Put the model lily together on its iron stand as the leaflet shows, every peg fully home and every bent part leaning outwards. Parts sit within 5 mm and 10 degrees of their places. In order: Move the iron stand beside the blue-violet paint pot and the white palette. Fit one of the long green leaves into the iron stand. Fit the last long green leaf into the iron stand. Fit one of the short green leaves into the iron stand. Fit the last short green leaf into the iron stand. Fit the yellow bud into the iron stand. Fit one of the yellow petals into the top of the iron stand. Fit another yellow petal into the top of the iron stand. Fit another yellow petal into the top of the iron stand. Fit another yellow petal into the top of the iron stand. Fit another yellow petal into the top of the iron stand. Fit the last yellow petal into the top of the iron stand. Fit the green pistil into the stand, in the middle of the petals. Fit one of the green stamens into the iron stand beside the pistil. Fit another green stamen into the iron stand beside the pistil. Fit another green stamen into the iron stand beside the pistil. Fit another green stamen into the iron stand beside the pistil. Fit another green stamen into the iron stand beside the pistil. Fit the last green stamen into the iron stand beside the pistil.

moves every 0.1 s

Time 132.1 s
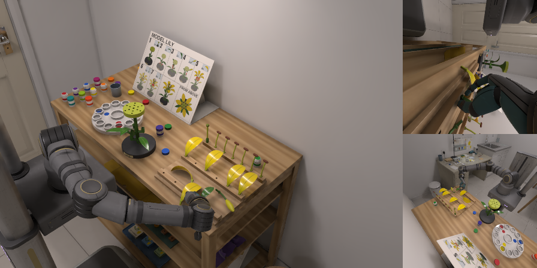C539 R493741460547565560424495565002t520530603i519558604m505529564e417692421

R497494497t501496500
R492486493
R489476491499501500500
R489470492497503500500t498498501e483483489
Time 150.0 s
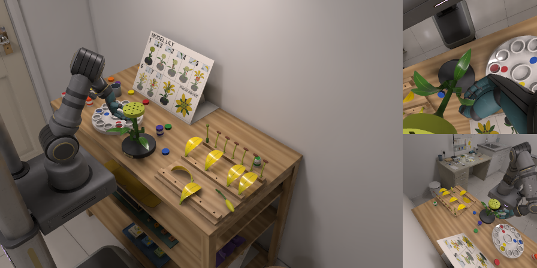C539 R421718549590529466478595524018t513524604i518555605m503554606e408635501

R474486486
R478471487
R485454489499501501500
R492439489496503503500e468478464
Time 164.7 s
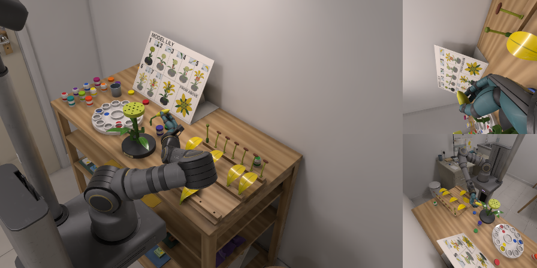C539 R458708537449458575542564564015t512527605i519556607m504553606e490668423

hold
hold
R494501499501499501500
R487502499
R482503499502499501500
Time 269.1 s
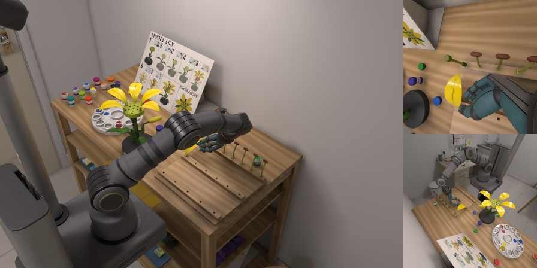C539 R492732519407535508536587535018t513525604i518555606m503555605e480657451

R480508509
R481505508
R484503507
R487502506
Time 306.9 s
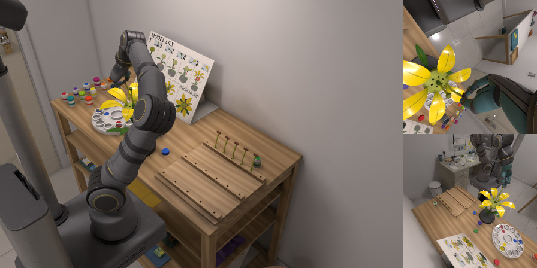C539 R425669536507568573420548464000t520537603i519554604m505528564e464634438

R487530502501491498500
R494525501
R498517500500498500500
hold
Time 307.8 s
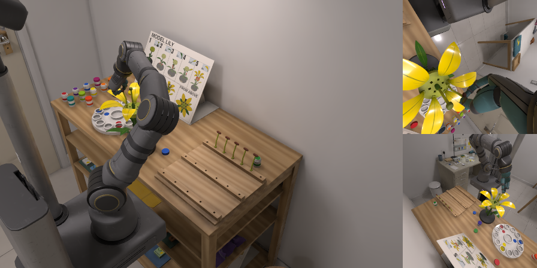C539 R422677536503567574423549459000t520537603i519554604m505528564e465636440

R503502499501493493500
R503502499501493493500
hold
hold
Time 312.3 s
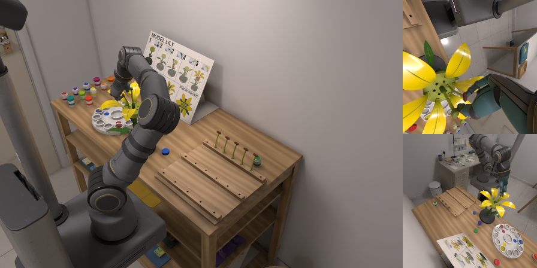C539 R422682536502566575430554454006t518524604i518556606m505528564e466637442

R502477482500501500500
R506472484501503500500e496492480
R516472491501509501500
R529477500502517502500
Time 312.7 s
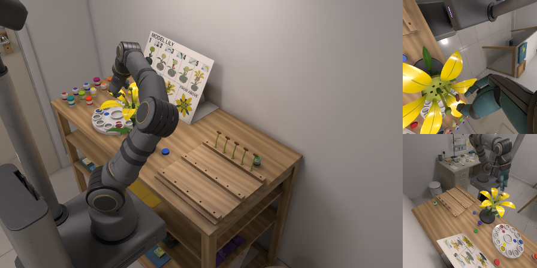C539 R424675531504566575428554456006t518524604i518556606m505528564e465635436

R544486509503526503500
R557495514504532504500
R565503517505537504500
R570508517505539505500
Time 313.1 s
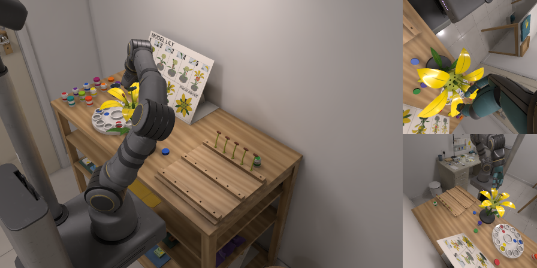C539 R440672535524564573417552482006t518524604i518556606m505528564e463633431

R573511516504541505500
R575512514503541505500
R576513512503542505500
R576513509502542505500
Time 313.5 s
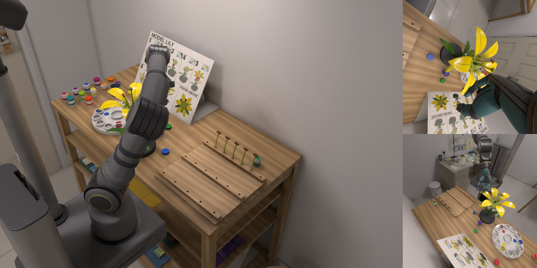C539 R463676539550564558415548521006t518524604i518556606m505528564e460631430

R576514507501542504500
R576514504500542504500
R576515501499541503500
R575516498499541503500
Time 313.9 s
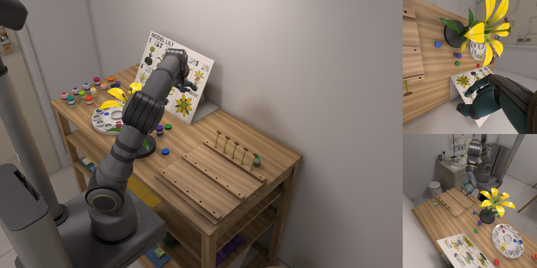C539 R487681539568567532430544557006t518524604i518556606m505528564e458630436

R573518494498542503500
R570520491497542502500
R567521487495542501500
R564523483494542501500
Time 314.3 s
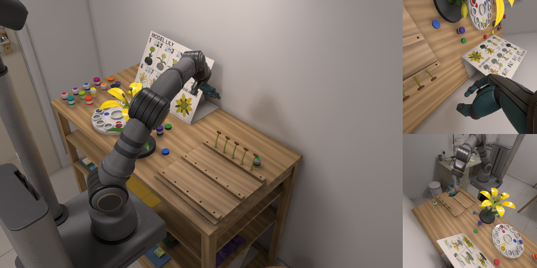C539 R510687535572570498460544581006t518524604i518556606m505528564e460634444

R560524480494542500500
R555526476494541499500
R549527473494541499500
R544529470494541499500
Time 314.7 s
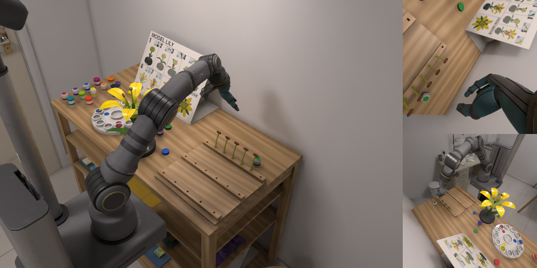C539 R527694527562569463498549587006t518524604i518556606m505528564e465641454

R539530468494542499500
R534532467495541499500
R528532467495540499500
R523532468496537499500
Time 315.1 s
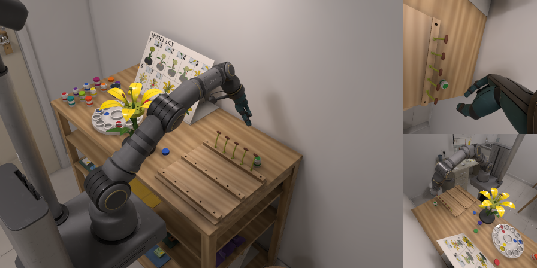C539 R538704516539566436535554577006t518524604i518556606m505528564e469651461

R518530472497533499500
R514527476498527499500
R508519483498518499500
R504511490499510500500
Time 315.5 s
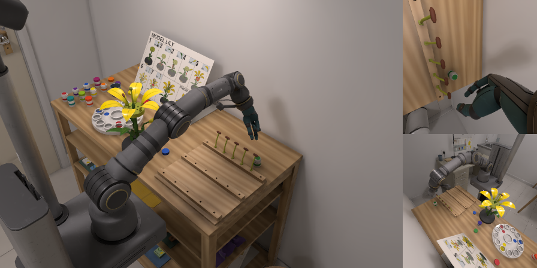C539 R542713508517564425557555561006t518524604i518556606m505528564e472660465

hold
hold
hold
hold
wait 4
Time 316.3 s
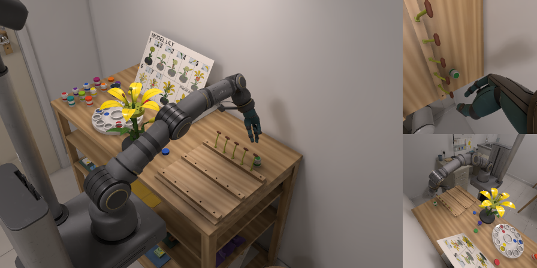C539 R542714507515564424559556558006t518524604i518556606m505528564e473661466

R500511500
R500521499
R500527495
R502525491
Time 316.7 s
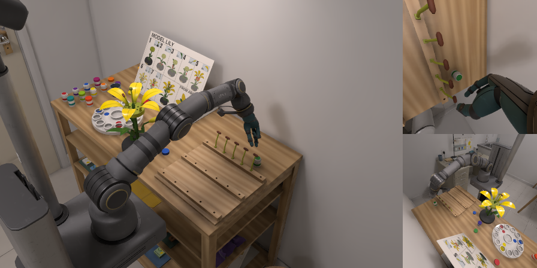C539 R542720506514564424559556558006t518524604i518556606m505528564e473662466

R503520487e505495490
R503516486
R502513487
R502510488
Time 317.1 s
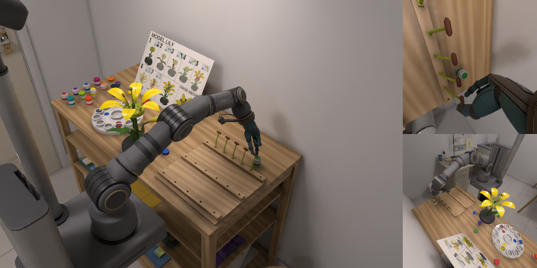C539 R543725502515564424559556558006t518524604i518556606m505528564e474660463

R502506492
hold
hold
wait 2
Rt499505500i501497500
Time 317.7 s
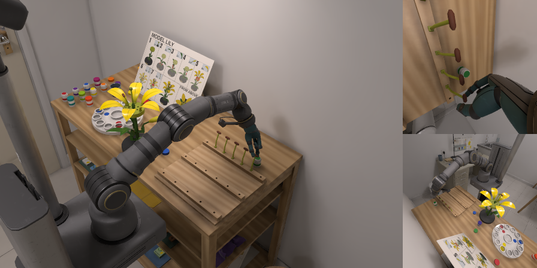C539 R543726501515564424559556558006t518524604i518556606m505528564e475659462

Rt500506500i501495499
Rt500506499i501495499
Rt501508499i500495499
Rt501508498i500495498
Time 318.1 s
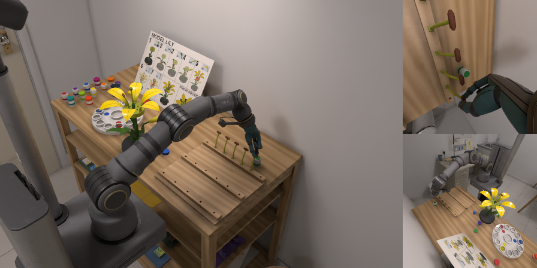C539 R543726501515564424559556558000t518531604i519551605m505528564e475659462

Rt501507498i499495498
Rt501509497
hold
hold
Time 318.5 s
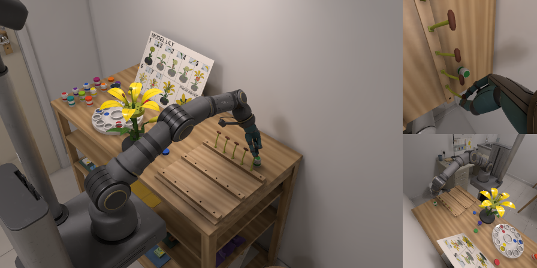C539 R543726501515564424559556558000t518534604i518551604m505528564e475659462

R499490499501500499500i500494499
R498480499502500498500
R495469500504503498500t501506498i500493498
R491464502505506500500
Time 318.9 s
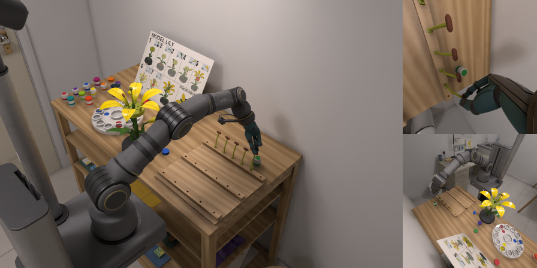C539 R543722501515565425560554559000t518534604i519552605m505528564e473656461

R483463506508512502500
R475465509512518504500
R467469513515524506500
R463474515516529507500
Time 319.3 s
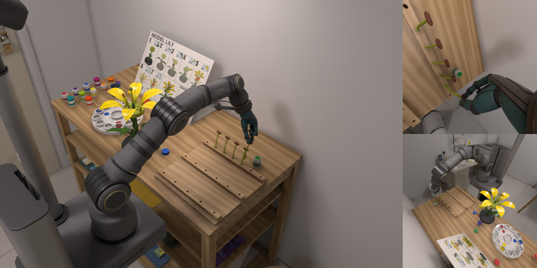C539 R536711503502573432568549554000t519534604i519551605m505528564e471651459

R461477515515531508500
R461480515515533508500
R462480513513534508500
R463481512512535508500
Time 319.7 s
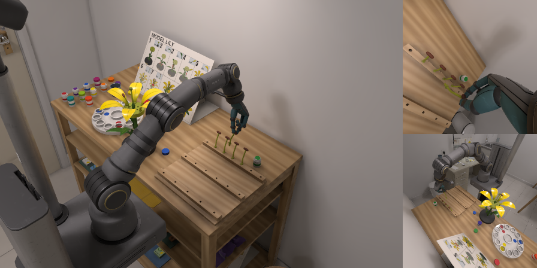C539 R522705509475582449580547536000t519534604i519551605m505528564e468647459

R465481510510535507500
R468482509509536506500
R469483508507536506500
R471484507506536505500
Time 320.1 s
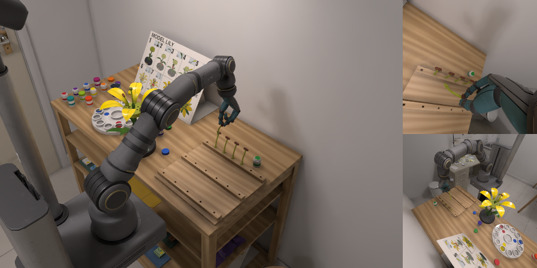C539 R511699513454584472586550509000t519534604i519551605m505528564e465644458

R471485508505536505500e493491495
R470485509504536505500e492491495
R466485512503536505500e491492497
R462484515502536506500
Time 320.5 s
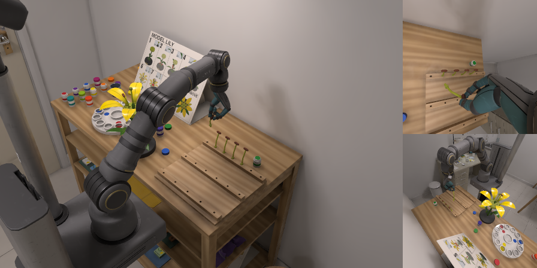C539 R501695517443582497581555479000t519534604i519551605m505528564e462641456

R456483518502535507500
R451482520501534508500
R446480521500533509500
R441479521498532510500
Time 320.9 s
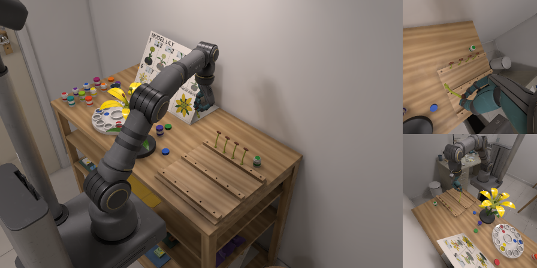C539 R487689524441578520564561453000t519534604i519551605m505528564e458638457

R436477520497530512500
R432476518496528513500
R429475514494526514500
R427475511492524515500
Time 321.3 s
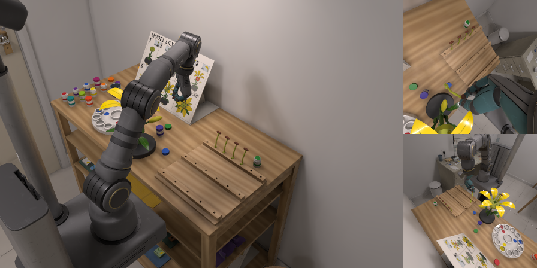C539 R466682531440571536538565434000t519534604i519551605m505528564e452636457

R426474506489522515500
R427476502488520515500
R431479498487517513500
R439485495487514512500
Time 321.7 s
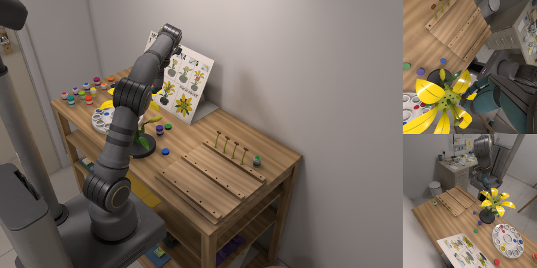C539 R443674533439566542511561421000t519534604i519551605m505528564e447634458

R452494494489510509500
R466502494492507507500
R479510496495504504500
R489514497
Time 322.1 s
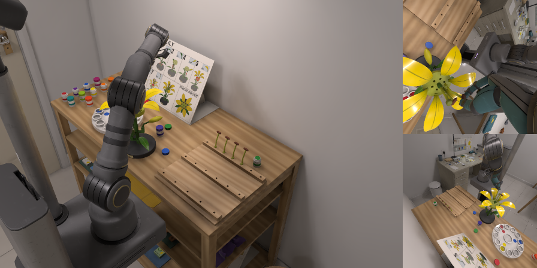C539 R430674532437566542498553415000t519534604i519551605m505528564e444633457

R496512499499501501500
hold
hold
hold
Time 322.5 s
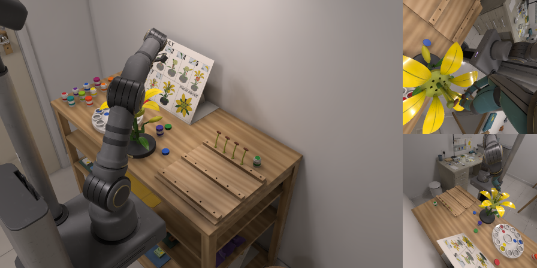C539 R428677532437565542497552415000t519534604i519551605m505528564e444632457

hold
R502502498500498500500
R504503498499496499500
R504504498499496499500
R502503499
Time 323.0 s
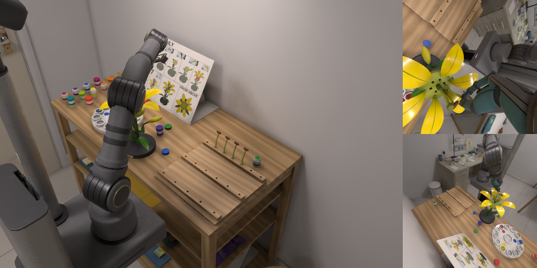C539 R429678531436566540500551414000t519534604i519551605m505528564e444633457

R500503499
R500503499
R500503499
R500503499
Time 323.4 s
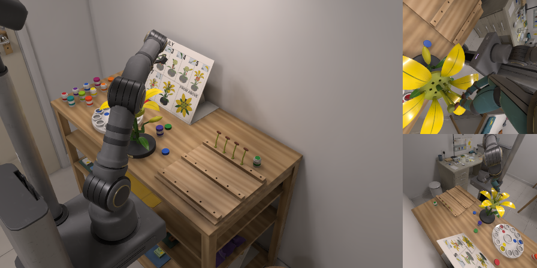C539 R429679531436566539501551414000t519534604i519551605m505528564e444633457

R500503499
hold
R501501499
hold
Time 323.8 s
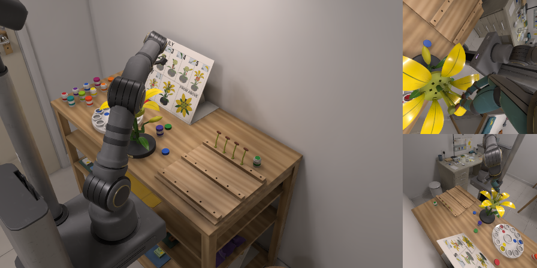C539 R429680531436566539501551414000t519534604i519551605m505528564e444633457

hold
R501502500
R501504500
R501506500
R501506499
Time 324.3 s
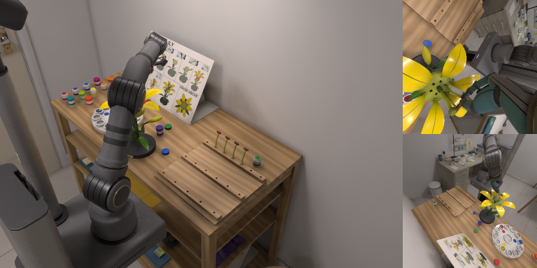C539 R429681531436566539501551414000t519534604i519551605m505528564e444633457

R501506499
R501506499
hold
hold
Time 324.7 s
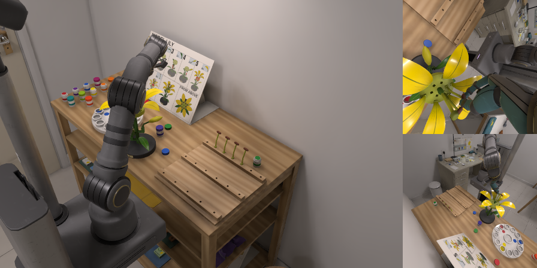C539 R429683531436566539501551414000t519534604i519551605m505528564e444633457

hold
hold
Rt503495500i500502500
Rt505496500
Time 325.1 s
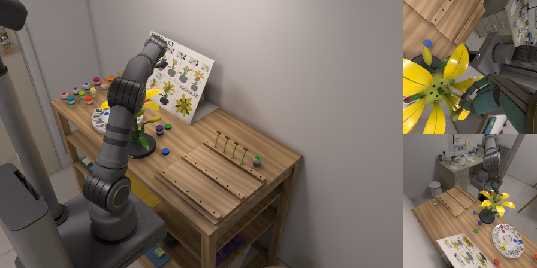C539 R429683531436566539501551414000t520532604i519552605m505528564e444633457

Rt505496500i499503500
Rt502495501
Rt497494501i500503500
Rt495495501i500503501
